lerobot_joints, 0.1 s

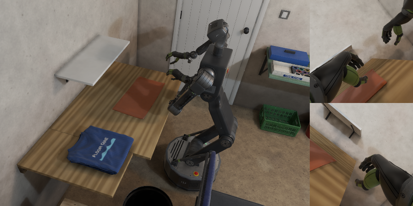R joints 30 90 -74 118 -68 -31 143, 442 -351 137, 61 15 -78, 75 20 63, 35, tips 15 22 124, 21 72 125, 4 72 125, -12 72 122, -28 74 109. L joints 28 5 -92 112 -52 -83 75, 350 -140 137, 68 -23 -69, -66 22 -72, 34, tips 15 -22 124, 20 -71 125, 4 -71 125, -13 -72 122, -28 -74 109. Torso joints 467. Base. Camera -105 1558 1327, 24 -72 -65, -92 -38 7
{"right_j1.pos": 30.0, "right_j2.pos": 89.7, "right_j3.pos": -73.9, "right_j4.pos": 118.2, "right_j5.pos": -67.7, "right_j6.pos": -30.9, "right_j7.pos": 142.7, "right_grip.pos": 36, "right_thumb_x.pos": 15.0, "right_thumb_y.pos": 21.9, "right_thumb_z.pos": 124.2, "right_index_x.pos": 20.9, "right_index_y.pos": 71.8, "right_index_z.pos": 124.9, "right_middle_x.pos": 4.5, "right_middle_y.pos": 71.7, "right_middle_z.pos": 125.3, "right_ring_x.pos": -12.4, "right_ring_y.pos": 71.6, "right_ring_z.pos": 121.8, "right_little_x.pos": -27.8, "right_little_y.pos": 73.8, "right_little_z.pos": 108.9, "left_j1.pos": 28.1, "left_j2.pos": 5.4, "left_j3.pos": -91.5, "left_j4.pos": 112.0, "left_j5.pos": -52.2, "left_j6.pos": -82.9, "left_j7.pos": 75.1, "left_grip.pos": 36, "left_thumb_x.pos": 15.1, "left_thumb_y.pos": -21.9, "left_thumb_z.pos": 124.4, "left_index_x.pos": 20.5, "left_index_y.pos": -71.3, "left_index_z.pos": 125.2, "left_middle_x.pos": 3.8, "left_middle_y.pos": -71.4, "left_middle_z.pos": 125.2, "left_ring_x.pos": -12.9, "left_ring_y.pos": -72.2, "left_ring_z.pos": 121.7, "left_little_x.pos": -27.9, "left_little_y.pos": -73.7, "left_little_z.pos": 109.3, "t1.pos": 466.9, "forward.pos": 0.0, "left.pos": 0.0, "turn_left.pos": 0.0}

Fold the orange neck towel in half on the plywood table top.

{"right_j1.pos": 30.1, "right_j2.pos": 89.6, "right_j3.pos": -73.9, "right_j4.pos": 118.4, "right_j5.pos": -67.2, "right_j6.pos": -30.9, "right_j7.pos": 142.2, "right_grip.pos": 35, "right_thumb_x.pos": 15.0, "right_thumb_y.pos": 23.6, "right_thumb_z.pos": 124.2, "right_index_x.pos": 20.9, "right_index_y.pos": 70.2, "right_index_z.pos": 124.9, "right_middle_x.pos": 4.5, "right_middle_y.pos": 70.1, "right_middle_z.pos": 125.3, "right_ring_x.pos": -12.4, "right_ring_y.pos": 70.1, "right_ring_z.pos": 121.8, "right_little_x.pos": -27.8, "right_little_y.pos": 72.4, "right_little_z.pos": 108.9, "left_j1.pos": 28.1, "left_j2.pos": 5.9, "left_j3.pos": -91.4, "left_j4.pos": 112.5, "left_j5.pos": -52.1, "left_j6.pos": -82.9, "left_j7.pos": 75.0, "left_grip.pos": 35, "left_thumb_x.pos": 15.0, "left_thumb_y.pos": -22.7, "left_thumb_z.pos": 124.4, "left_index_x.pos": 21.0, "left_index_y.pos": -69.8, "left_index_z.pos": 125.2, "left_middle_x.pos": 3.8, "left_middle_y.pos": -69.9, "left_middle_z.pos": 125.2, "left_ring_x.pos": -12.8, "left_ring_y.pos": -70.6, "left_ring_z.pos": 121.7, "left_little_x.pos": -27.8, "left_little_y.pos": -72.2, "left_little_z.pos": 109.3, "t1.pos": 466.9, "forward.pos": 0.1, "left.pos": 0.2, "turn_left.pos": 0.0}
